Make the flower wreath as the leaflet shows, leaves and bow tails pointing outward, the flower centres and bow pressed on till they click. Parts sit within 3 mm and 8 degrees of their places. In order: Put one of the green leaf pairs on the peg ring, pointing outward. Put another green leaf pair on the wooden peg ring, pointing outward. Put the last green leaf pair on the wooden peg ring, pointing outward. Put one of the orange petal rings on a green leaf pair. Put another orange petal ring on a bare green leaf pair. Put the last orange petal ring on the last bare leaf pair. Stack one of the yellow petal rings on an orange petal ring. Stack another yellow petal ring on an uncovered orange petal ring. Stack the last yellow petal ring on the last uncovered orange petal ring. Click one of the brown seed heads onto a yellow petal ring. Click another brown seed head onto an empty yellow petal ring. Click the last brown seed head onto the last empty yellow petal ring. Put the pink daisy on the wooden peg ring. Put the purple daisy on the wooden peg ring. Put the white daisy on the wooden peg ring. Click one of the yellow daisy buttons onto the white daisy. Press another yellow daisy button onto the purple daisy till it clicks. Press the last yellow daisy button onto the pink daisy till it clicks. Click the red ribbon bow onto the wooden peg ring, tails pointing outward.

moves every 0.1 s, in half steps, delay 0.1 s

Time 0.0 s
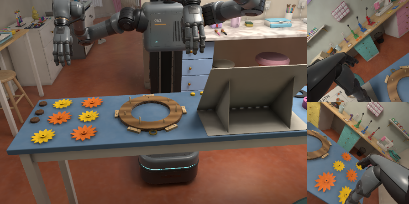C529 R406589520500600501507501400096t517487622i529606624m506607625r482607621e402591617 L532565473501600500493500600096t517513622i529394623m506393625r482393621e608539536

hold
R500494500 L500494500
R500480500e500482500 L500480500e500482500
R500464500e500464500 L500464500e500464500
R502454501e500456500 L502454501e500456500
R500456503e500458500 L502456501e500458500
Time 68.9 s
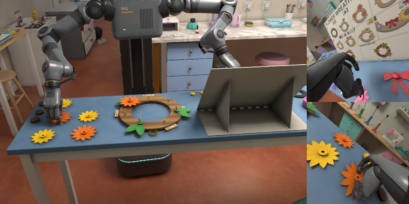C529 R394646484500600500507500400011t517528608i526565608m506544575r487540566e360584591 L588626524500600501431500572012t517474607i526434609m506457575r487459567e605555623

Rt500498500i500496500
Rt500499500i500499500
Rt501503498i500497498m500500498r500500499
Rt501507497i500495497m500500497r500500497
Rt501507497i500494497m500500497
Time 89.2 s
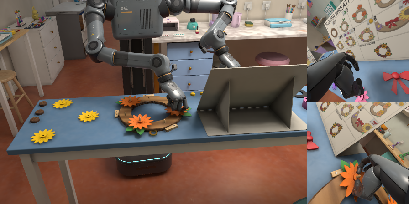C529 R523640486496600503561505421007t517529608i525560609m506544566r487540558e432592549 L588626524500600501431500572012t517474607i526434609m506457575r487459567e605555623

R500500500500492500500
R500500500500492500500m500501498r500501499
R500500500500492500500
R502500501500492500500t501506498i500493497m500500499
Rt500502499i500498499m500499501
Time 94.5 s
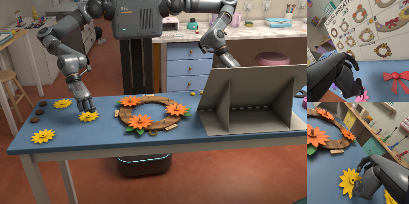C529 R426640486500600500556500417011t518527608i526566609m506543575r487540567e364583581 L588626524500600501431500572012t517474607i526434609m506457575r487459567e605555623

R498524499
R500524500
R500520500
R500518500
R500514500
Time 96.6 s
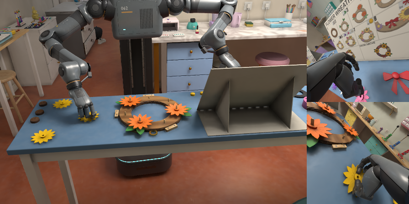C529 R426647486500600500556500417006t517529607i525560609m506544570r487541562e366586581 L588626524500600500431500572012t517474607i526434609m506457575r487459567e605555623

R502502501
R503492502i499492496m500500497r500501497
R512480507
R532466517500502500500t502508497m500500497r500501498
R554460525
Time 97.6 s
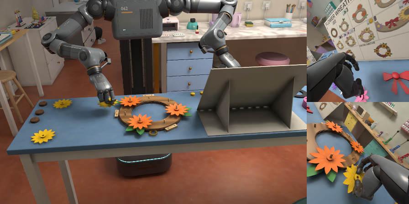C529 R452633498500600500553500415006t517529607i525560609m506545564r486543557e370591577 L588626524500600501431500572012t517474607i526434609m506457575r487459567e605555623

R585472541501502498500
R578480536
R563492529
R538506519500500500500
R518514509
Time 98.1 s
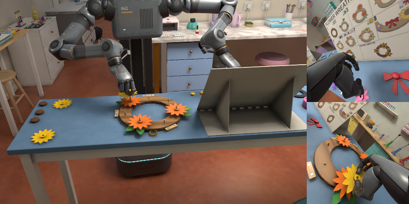C529 R470629506500600500552500415006t517529608i525559609m506545564r486543557e379596572 L588626524500600501431500572012t517474607i526434609m506457575r487459567e605555623

hold
R500504500
hold
hold
R500502500
R501506498504500501500
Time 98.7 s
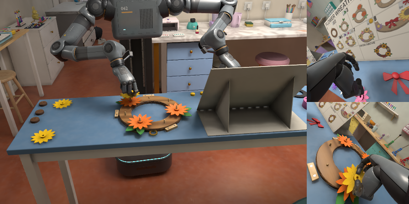C529 R471631507500600500552500415006t517529608i525559609m506545564r486543557e381598572 L588626524500600501431500572012t517474607i526434609m506457575r487459567e605555623

R501508498508500503500
R500508497506500502500
R500510497
R500510500
R499510502
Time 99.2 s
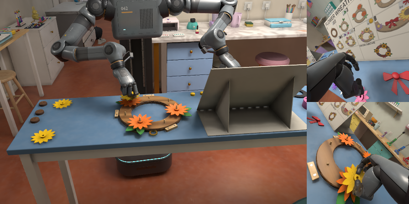C529 R471633506499600504552504415006t517529608i525559609m506545564r486543557e382598571 L588626524500600501431500572012t517474607i526434609m506457575r487459567e605555623

R500510500
R500510500
R500508500
R500508500
R500508500
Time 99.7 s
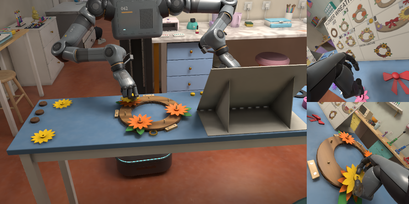C529 R471636507499600504552504415006t517529608i525559609m506545564r486543557e382599572 L588626524500600501431500572012t517474607i526434609m506457575r487459567e605555623

R500508500
R500508500
R500506500t501505498i499495497
Rt500501499i500499499
Rt500499500i500501500
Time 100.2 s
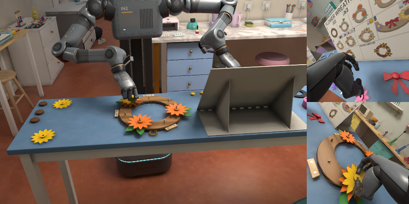C529 R471638507499600504552504415007t517529608i525560609m506545564r486543557e382599572 L588626524500600501431500572012t517474607i526434609m506457575r487459567e605555623

Rt500498500i500502500
Rt500497500i500502500
Rt500497500i500503500
Rt500495500i501507500m500499503r500499502
Rt500498500m500500506r500499505
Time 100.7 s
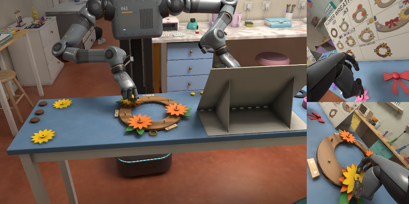C529 R471638507499600504552504415011t517526607i525562609m506545564r486543557e382599572 L588626524500600501431500572012t517474607i526434609m506457575r487459567e605555623

Rm500499507r500498506
Rm500500506r500499506
Rm500500505r500499505
R500494500
R500492500
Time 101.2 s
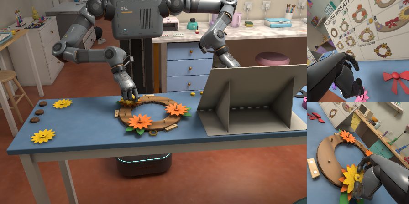C529 R471638507499600504552504415015t517524607i526568609m506544573r487540565e382599572 L588626524500600501431500572012t517474607i526434609m506457575r487459567e605555623

R500494500m500500501
hold
hold
R500492500
R496482499500502500500
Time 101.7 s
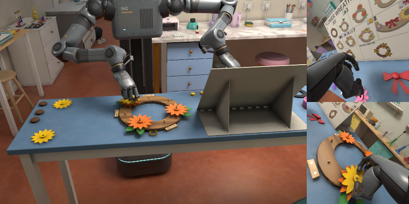C529 R471637507499600504552504415015t517524607i526568609m506544575r487540566e382599572 L588626524500600501431500572012t517474607i526434609m506457575r487459567e605555623

R473472502500506500500
R448470506499510502500e458476519
R423482510499518502500
R406494512500528500500t500502500i500498500
R400502513500534500500i500498499
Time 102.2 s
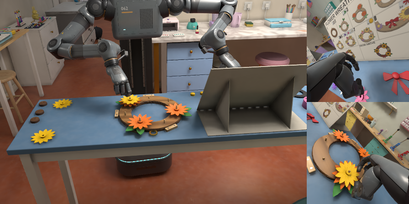C529 R458631508499600503542503409015t517524607i526568609m506544575r487540566e371594580 L588626524500600501431500572012t517474607i526434609m506457575r487459567e605555623

R400504510499534502500i500498500
R400506510499534502500t501502500i500498500
R402506511499534502500t501505499i500495499m500500497r500501498
R400506513499534502500t501500500i500499500m500501500r500500501
R400506513497534500500t499499500i500502500m500500501r500500501
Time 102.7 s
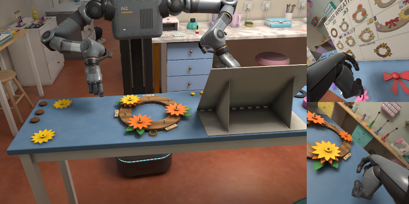C529 R433632511500600502514502401010t518528607i526564608m506544574r487540566e362589594 L588626524500600501431500572012t517474607i526434609m506457575r487459567e605555623

R402508514499534502500t499498501i500503501
R400510513499532502500
R402514511500520500500
R403520513500506500500e483462560
R413520510e487466550
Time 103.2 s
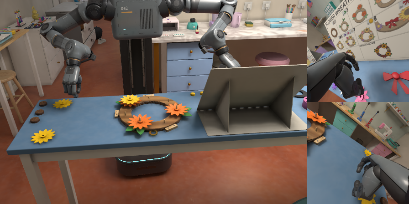C529 R406634514500600501486501401012t517527608i526566609m506544575r487540567e356582612 L588626524500600501431500572012t517474607i526434609m506457575r487459567e605555623

R426520505499500502500e494480538
R448516503e499488522
R469510502
hold
R497502500
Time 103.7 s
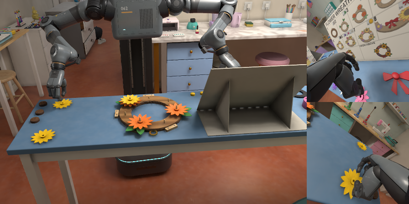C529 R388639516500600500486500401012t517527608i526566609m506544575r487540567e354576622 L588626524500600501431500572012t517474607i526434609m506457575r487459567e605555623

R500500500
hold
hold
R499508502
R499516502
R500522500498500499500
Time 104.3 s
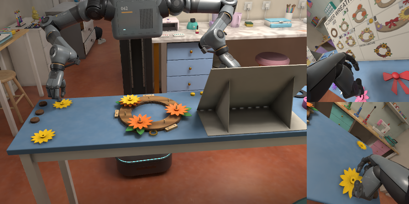C529 R388640516500600501486500401012t517527608i526566609m506544575r487540567e354576622 L588626524500600501431500572012t517474607i526434609m506457575r487459567e605555623

R500524500
R500524500
R500520500
R500516500
R500512500
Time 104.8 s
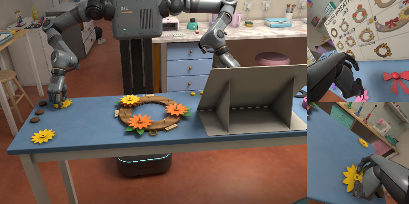C529 R388646516500600500486500401012t517527608i526566609m506544575r487540567e355580622 L588626524500600501431500572012t517474607i526434609m506457575r487459567e605555623

hold
R499506502
Rt501503500i500497500
Rt500505500i499495500
Rt501500500
Rt500498500i500501500
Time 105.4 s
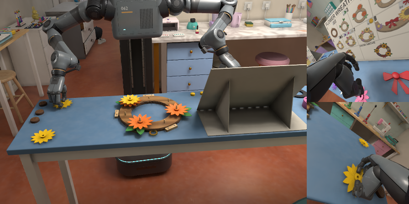C529 R388647516500600499486499401008t517529607i525563609m506544575r487540567e355581622 L588626524500600501431500572012t517474607i526434609m506457575r487459567e605555623

Rt501501500i500498499m500500499r500500499
Rt501506499i500495498m500500497r500500497
Rt501508498i500493497
Rm500500497r500500497
Rt501508498i500493497m500500497r500500497
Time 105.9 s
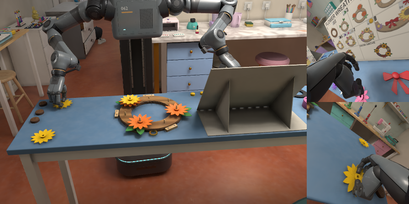C529 R387647516500600499486500401007t517530607i525562608m506544572r487540564e355581622 L588626524500600501431500572012t517474607i526434609m506457575r487459567e605555623

Rm500500497r500500497
Ri499492497m500500497r500500497
R499504502m500500497r500500497
R499496502
R503486500m500500497r500501498
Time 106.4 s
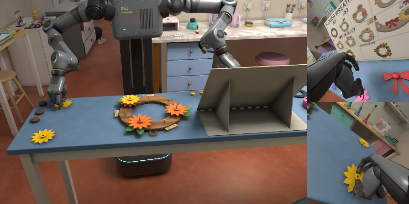C529 R388647516500600499486499401006t517530607i525562609m506544568r487540560e355581622 L588626524500600501431500572012t517474607i526434609m506457575r487459567e605555623

R524470488500498500500t502509497i500492496m500500497r500501498
R548462473
R569466461500496500500e502512437
R583476455500496500500t502509496i499492496m500501499r500501499e510522423
R589480451500496500500
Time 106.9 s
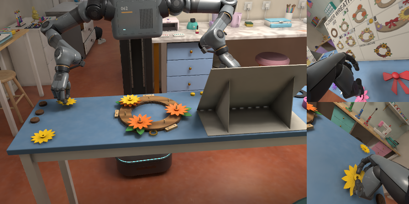C529 R399639510500600500488500401005t516530608i525561609m506544564r487541557e356583609 L588626524500600501431500572012t517474607i526434609m506457575r487459567e605555623

R591484451500496500500
R591486451500494500500
R591484451
R591486451500496500500
R591486451498494499500
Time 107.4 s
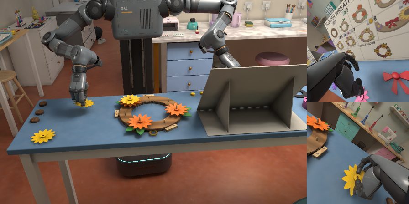C529 R422635497500600500491500400006t516531608i525561609m506545564r486542556e365592591 L588626524500600501431500572012t517474607i526434609m506457575r487459567e605555623

R591486451498494499500
R591486451
R591486451500496500500
R591486451500494500500e569498431
R591486451e571492435
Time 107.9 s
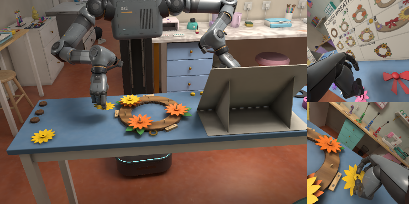C529 R450631482500600501497501400006t516531608i525561609m506545564r486542556e387598566 L588626524500600501431500572012t517474607i526434609m506457575r487459567e605555623

R590486453498496499500
R590488453498494499500
R589492451
R581498455498496499500
R568504463
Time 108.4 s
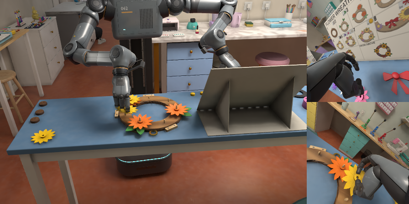C529 R475629469500600501501501400006t516531608i525561609m506545564r486542556e409594552 L588626524500600501431500572012t517474607i526434609m506457575r487459567e605555623

R544510475498498499500
R521514488
R505510496
R498504499498500499500
hold
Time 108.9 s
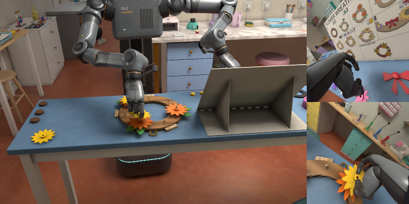C529 R484631464500600500502501400006t516531608i525561609m506545564r486542556e416593550 L588626524500600501431500572012t517474607i526434609m506457575r487459567e605555623

hold
R500500500500502500500
R500502500502512494500
R499504502506524489500
R497504500507526490500
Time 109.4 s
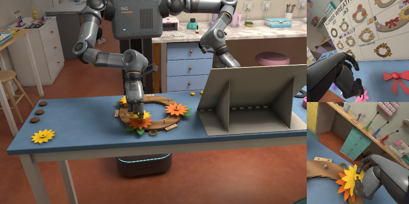C529 R484632464503600501496501400006t516531608i525561609m506545564r486542556e417594550 L588626524500600501431500572012t517474607i526434609m506457575r487459567e605555623

R498502499506522492500
R500502500503518492500
R500504503502514494500
R499504502502508497500e502498497
R498502499501504498500
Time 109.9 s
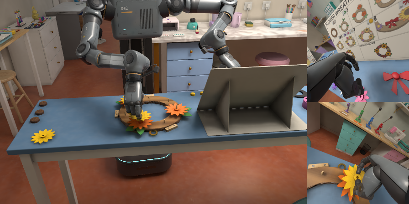C529 R484632465510599504479506402006t516531608i525561609m506545564r486542556e420595551 L588626524500600501431500572012t517474607i526434609m506457575r487459567e605555623

R498502499501502498500t503509496r500501500
R500504500
R500506500
R500508500
R500510500
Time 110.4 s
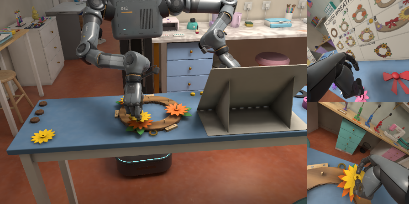C529 R484634465511599505477508403006t517531608i525561609m506545564r486543556e420595551 L588626524500600501431500572012t517474607i526434609m506457575r487459567e605555623

R500510500
R498510499
R500508500
R500508500
R500508500
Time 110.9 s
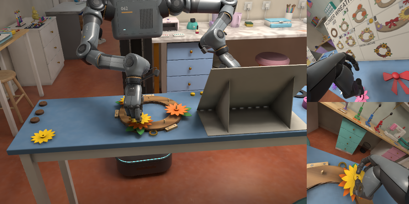C529 R484636465511599505477508403006t517530608i525561609m506545564r486543556e420595551 L588626524500600501431500572012t517474607i526434609m506457575r487459567e605555623

R500508500
R500506500t502507497i499494498
R500504500t501502499i500498499
Rt500499500i500501500
Rt500498500i500502500
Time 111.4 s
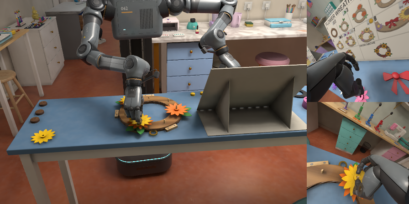C529 R484638465511599505477508403006t517530608i525561609m506545564r486543556e420596551 L588626524500600501431500572012t517474607i526434609m506457575r487459567e605555623

Rt500497500i500503500
Rt500496500i500505500m500500502r500499502
Rt500496500i500505500m500499505r500499505
Rm500498507r500499505
Ri500502500m500499507r500499505
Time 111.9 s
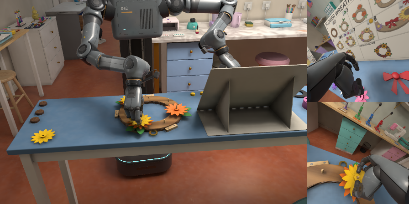C529 R484638465511599505477508403013t517526608i526566609m506545566r487542559e420596551 L588626524500600501431500572012t517474607i526434609m506457575r487459567e605555623

Rt501499500m500500506r500499505
R500498500r500499504
R500494500r500499503
R500492500
R499494502
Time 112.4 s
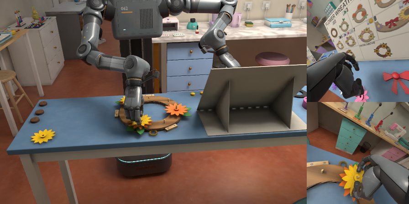C529 R484637465511599505477508403015t517525608i526568609m506544574r487541566e420596551 L588626524500600501431500572012t517474607i526434609m506457575r487459567e605555623

hold
R498500499
hold
R500498500
R500490500
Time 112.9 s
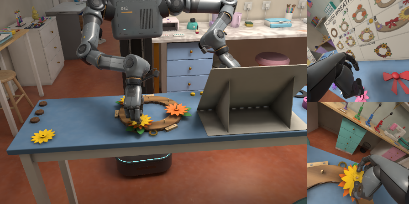C529 R484637465511599505477508403015t518525608i526568609m506544574r487540566e420596551 L588626524500600501431500572012t517474607i526434609m506457575r487459567e605555623

R494480501
R471474496499500502500
R443474493498500503500
R418484489
R404494488500500503500t500502500i500498500e434496511
